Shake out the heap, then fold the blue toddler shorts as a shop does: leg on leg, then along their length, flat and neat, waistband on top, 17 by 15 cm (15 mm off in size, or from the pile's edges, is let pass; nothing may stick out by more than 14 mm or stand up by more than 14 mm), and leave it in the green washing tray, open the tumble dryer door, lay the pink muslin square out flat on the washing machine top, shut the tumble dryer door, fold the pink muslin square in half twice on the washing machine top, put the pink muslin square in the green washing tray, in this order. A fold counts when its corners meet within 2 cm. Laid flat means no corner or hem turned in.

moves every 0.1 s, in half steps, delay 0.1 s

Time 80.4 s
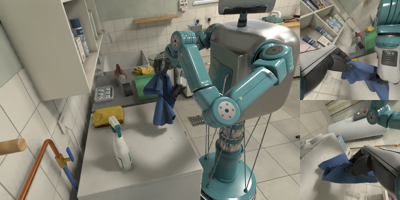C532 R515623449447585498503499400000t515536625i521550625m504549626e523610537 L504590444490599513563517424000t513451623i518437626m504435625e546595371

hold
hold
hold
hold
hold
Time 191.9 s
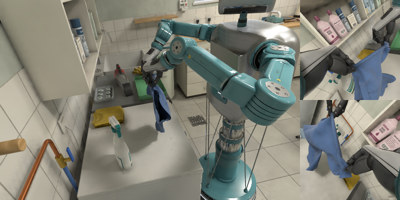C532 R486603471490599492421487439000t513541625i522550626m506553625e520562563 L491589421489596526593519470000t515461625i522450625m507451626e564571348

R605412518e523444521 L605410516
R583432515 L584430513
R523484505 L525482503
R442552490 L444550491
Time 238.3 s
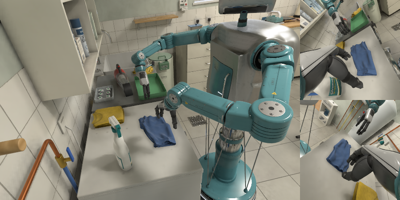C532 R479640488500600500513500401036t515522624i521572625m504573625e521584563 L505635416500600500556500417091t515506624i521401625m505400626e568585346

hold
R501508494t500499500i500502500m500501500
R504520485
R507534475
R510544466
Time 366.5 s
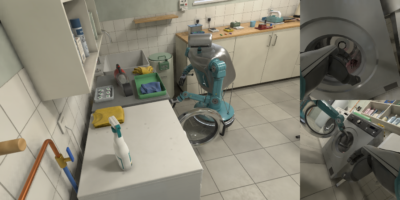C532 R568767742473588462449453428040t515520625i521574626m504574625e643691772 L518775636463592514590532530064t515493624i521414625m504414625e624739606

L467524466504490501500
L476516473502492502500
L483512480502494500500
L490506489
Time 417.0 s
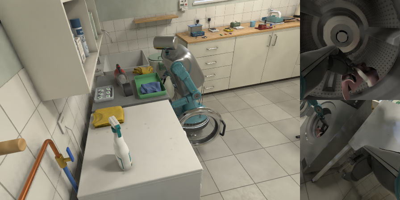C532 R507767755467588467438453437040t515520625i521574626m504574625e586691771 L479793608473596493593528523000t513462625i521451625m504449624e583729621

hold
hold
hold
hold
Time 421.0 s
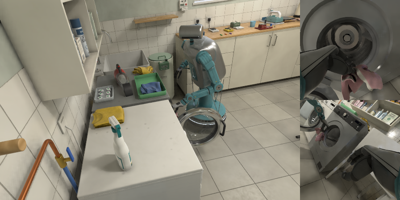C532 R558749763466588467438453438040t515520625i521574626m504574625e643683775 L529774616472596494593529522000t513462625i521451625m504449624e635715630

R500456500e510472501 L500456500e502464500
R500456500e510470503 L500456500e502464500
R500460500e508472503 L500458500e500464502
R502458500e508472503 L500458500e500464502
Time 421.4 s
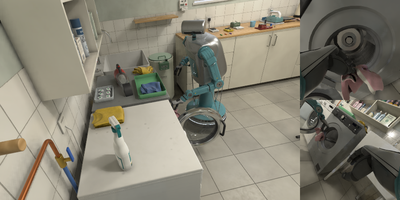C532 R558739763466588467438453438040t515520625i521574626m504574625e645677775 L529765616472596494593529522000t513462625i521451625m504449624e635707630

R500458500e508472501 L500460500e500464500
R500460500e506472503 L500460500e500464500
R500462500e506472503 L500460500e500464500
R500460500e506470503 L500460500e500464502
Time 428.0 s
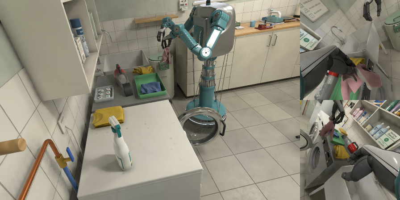C532 R515624728485597479444474421040t515520625i521574626m504574625e579627792 L521622645486599510580517443000t513461625i521451625m504449624e591625594

hold
hold
L498502500
hold
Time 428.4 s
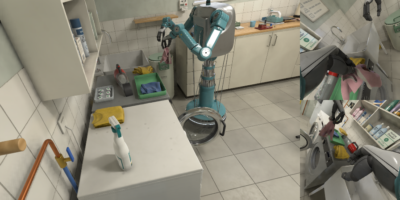C532 R515624728485597479444474421040t515520625i521574626m504574625e579627792 L521622645486599510580517443000t513461625i521451625m504449624e591625594

hold
hold
hold
B498503500
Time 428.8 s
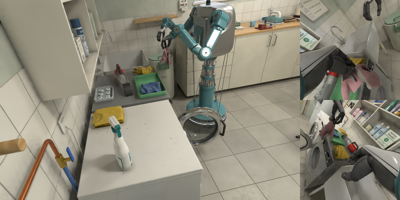C532 R515624728485597479444474421040t515520625i521574626m504574625e579627792 L521622645486599510580517443000t513461625i521451625m504449624e591625594

B493511500
B485520500
B478529500
L503498495 B472537500
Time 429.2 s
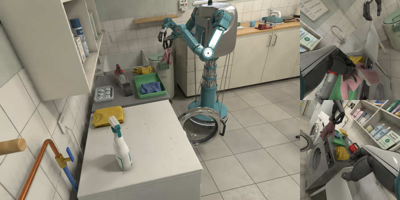C532 R521624721485597479444474421040t515520625i521574626m504574625e586627785 L528622639486599510580517443000t513461625i521451625m504449624e598625588

B468543500
B465548499
R502500498 B462551499
B461552500
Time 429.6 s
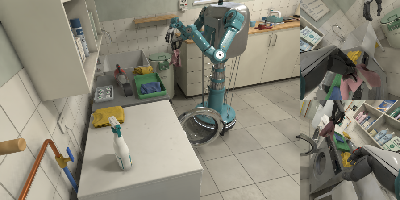C532 R540624704485597479444474421040t515520625i521574626m504574625e604627768 L546622621486599510580517443000t513461625i521451625m504449624e616625570

B461552500
B462551500
B464548500
B467543500
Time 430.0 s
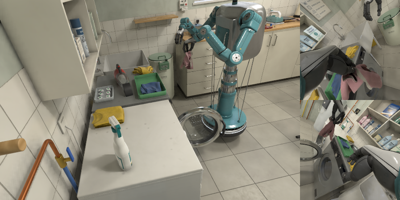C532 R560624684485597479444474421040t515520625i521574626m504574625e624627748 L566622601486598510580517443000t513461625i521451625m504449624e636625551

B472537499
B478530499
B484522500
B491513500
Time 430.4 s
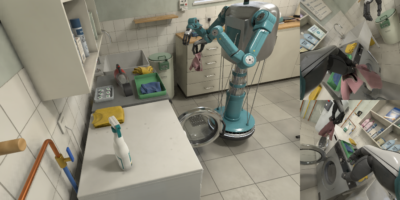C532 R573624672484597479444474421040t515520625i521574626m504574625e637627737 L579622589486598510580517443000t513461625i521451625m504449624e648625539

B497505500
B500506500
B500515500
B500527500
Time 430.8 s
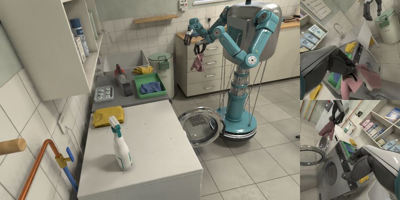C532 R573625670485597479444474422040t515520625i521574626m504574625e638627733 L579622587486599510580517443000t513461625i521451625m504449624e649625535

B500537500
B500545501
B499552501
B499558500
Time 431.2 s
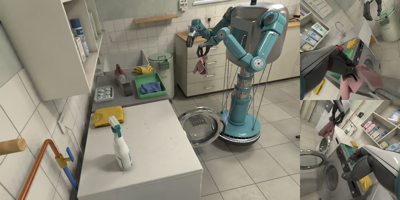C532 R577625651485597479444474421040t515520625i521574626m504574625e641627714 L583622568486599510580517443000t513461625i521451625m504449624e653625517

B500562500
B500565500
B500567500
B500568500
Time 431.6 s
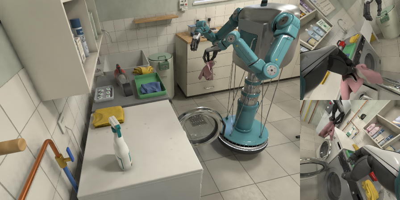C532 R581625622485597479444474421040t515520625i521574626m504574625e646627687 L587622540486599510580517443000t513461625i521451625m504449624e657625489

B500566500
B500563500
B500559500
B500554501
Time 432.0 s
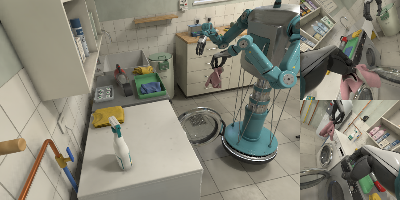C532 R586624595485597479444474421040t515520625i521574626m504574625e650627659 L592622512486599510580517443000t513461625i521451625m504449624e662625461

B500547501
B500538500
B500529500
B500520500
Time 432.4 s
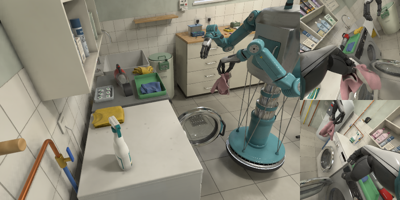C532 R589624577485597479444474421040t515520625i521574626m504574625e653627642 L595622494486598510580517443000t513461625i521451625m504449624e665625444

B500510500
B502506500
B508510500
B516520500
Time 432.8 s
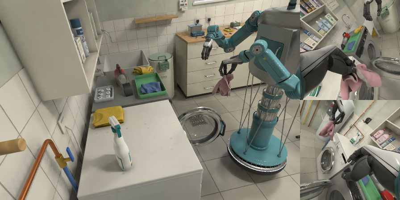C532 R589624574484597479444474421040t515520625i521574626m504574625e653627637 L595622491486599510580517443000t513461625i521451625m504449624e664625440

B524530500
B530539500
B534545500
B537549500
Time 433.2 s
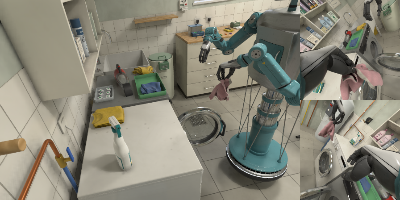C532 R579624556485597479444474421040t515520625i521574626m504574625e643627620 L585622473486599510580517443000t513461625i521451625m504449624e655625422

B538550500
B537549500
B535546500
B531541500
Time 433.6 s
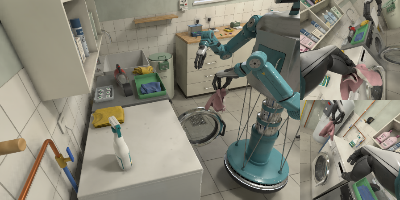C532 R566624531485597479444474421040t515520625i521574626m504574625e631627596 L572622449486599510580517443000t513461625i521451625m504449624e642625398

B526534501
B519525501
L503498504 B512516500
B506506500
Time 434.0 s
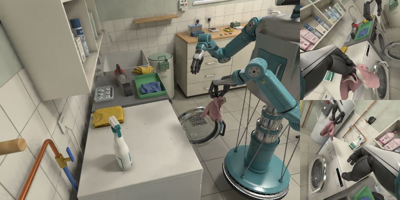C532 R559624518485597479444474421040t515520625i521574626m504574625e623627583 L565622435486599510581517443000t513461625i521451625m504449624e636625385

B508500500
B518499500
B531501500
B543503501
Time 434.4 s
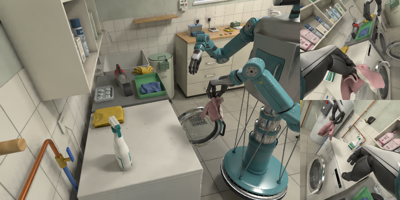C532 R553624517484597479444474421040t515520625i521574626m504574625e616627581 L559622434486598510580517443000t513461625i521451625m504449624e628625384

B552503501
B559503500
B563503500
B564503501
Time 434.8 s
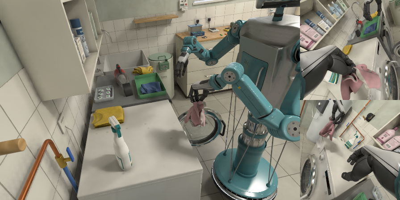C532 R528624512485597479444474421040t515520625i521574626m504574625e592627576 L534622429486599510581517443000t513461625i521451625m504449624e604625378

B563502501
B559502501
B552502501
B543502500
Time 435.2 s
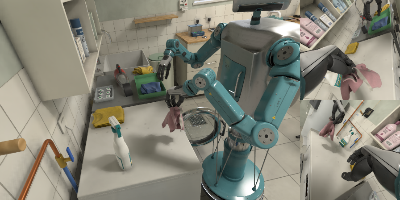C532 R502625506485597479444474421040t515520625i521574626m504574625e566627570 L508622423486599510581517444000t513461625i521451625m504449624e579625373

B533502500
B521501500
B509500500
hold
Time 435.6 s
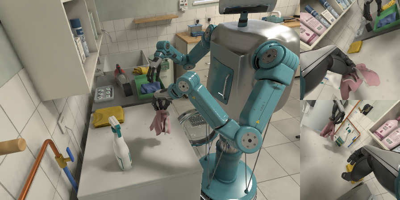C532 R492625503485597479444474421040t515520625i521574626m504574625e556627568 L498622421486599510581517444000t513461625i521451625m504449624e569625371

hold
hold
hold
hold
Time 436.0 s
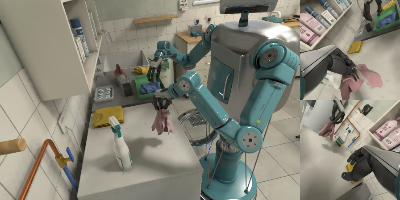C532 R492624504485597479444474421040t515520625i521574626m504574625e557627568 L499622421486599510581517444000t513461625i521451625m504449624e569625371

hold
hold
hold
hold
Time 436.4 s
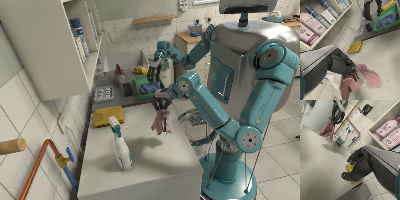C532 R492624504485597479444474421040t515520625i521574626m504574625e556627568 L499622421486599510581517444000t513461625i521451625m504449624e569625371

hold
hold
hold
hold
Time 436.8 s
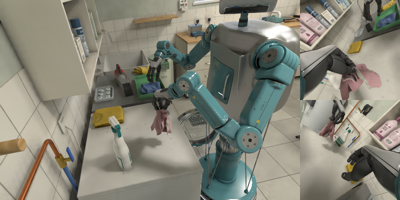C532 R492624504485597479444474421040t515520625i521574626m504574625e556627568 L499622421486599510581517444000t513461625i521451625m504449624e569625371

hold
hold
hold
hold
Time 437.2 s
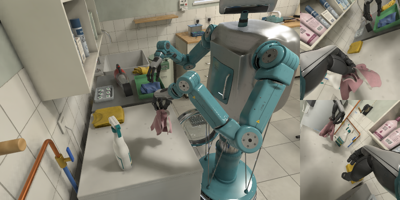C532 R492624504485597479444474421040t515520625i521574626m504574625e556627568 L499622421486599510581517444000t513461625i521451625m504449624e569625371

hold
hold
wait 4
R500502498t500497500i500503500m500503501 L498500500500496500500
R501504496t500495500i500505500m500505501 L498500500500492500500
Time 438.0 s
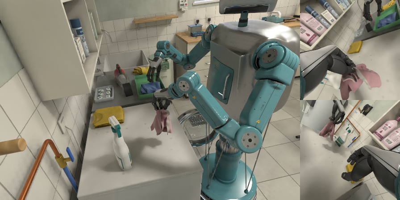C532 R492624503485597479444474421040t515519625i521575626m504574625e556627568 L499622421486599510581517444000t513461625i521451625m504449624e569625371

R501506492498498500500m500505500 L496498503500488500500
R503508490496498503500 L496498503500482500500
R502510488496498503500 L495498505500478500500
R502510488496498503500 L495498505500476500500
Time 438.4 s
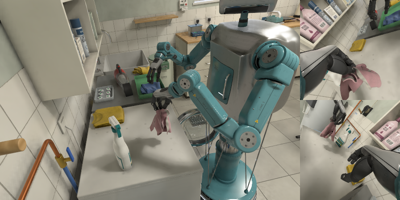C532 R493626501484596477446472421049t515515625i521579626m504579625e558629567 L498622421485599508587517455000t513461625i521451625m504449625e569626373

R502510486496498503500 L492498503500476500500
R502510486496498503500 L492498503500474500500
R502510486496498503500 L493496505500474500500
R502512488496498503500 L493496505500474500500
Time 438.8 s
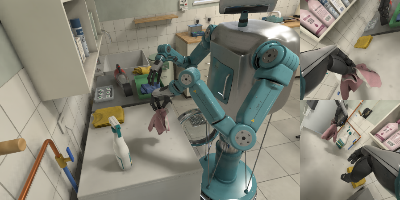C532 R493628498483595474447469421049t515515625i521579626m504579625e559630566 L496621422484599505594517471000t512461625i521451625m504449625e566626376

R502512486496498503500 L492498503498474500500
R504510485496498503500 L492498503498476500500
R504510485496498503500 L492498503500476502500
R502510486496498503500 L492498503500474500500
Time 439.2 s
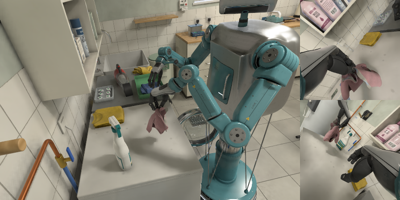C532 R494630495481594472449466421049t515515625i521579626m504579625e561632564 L495621422483598502598517489000t512461625i521451625m504449625e564627380

R502512486496498503500 L493498505500474500500
R502512486496498503500 L493498505500474500500
R502512486496498501500 L492498503500474500500
R502510486496498501500 L492498503500476500500
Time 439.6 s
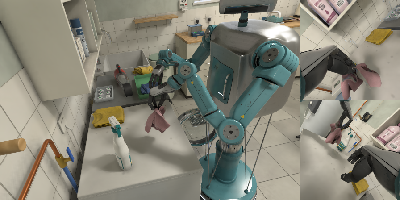C532 R494633492481593469451463421049t515515625i521579626m504579625e563634562 L493620423483599499598517508000t512461625i521451625m504449625e561626385

R502510486496498503500 L493498505498476500500
R504510485496498503500 L493498505498474500500e482488513
R504512485496498503500 L493496505500474500500e478480503
R502512486496498503500 L492498503500476500500e477476497
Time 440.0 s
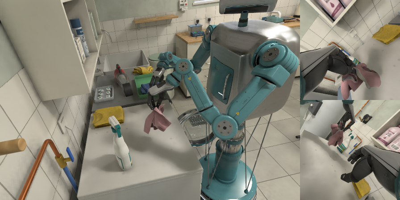C532 R495635489480592466452460421049t515515625i521579626m504579625e565635561 L492620424483598495595517525000t512461625i521451625m504449625e557624388

R500510488496498503500 L494498501500478500500e477478497
R501508490 L493496505500480502500e476472489
R503506492 L491492511500488502500e464436456
R501504494498500502500 L496498503500490500500e460404429
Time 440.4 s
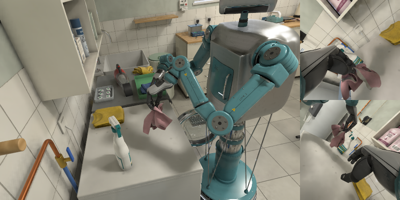C532 R495637487479591464454459422049t515515625i521579626m504579625e566636559 L490619426483598493591518538000t512461625i521451625m504449625e551616385

L501504492500492498500e476426443
L503504492502496498500e493470475
hold
hold
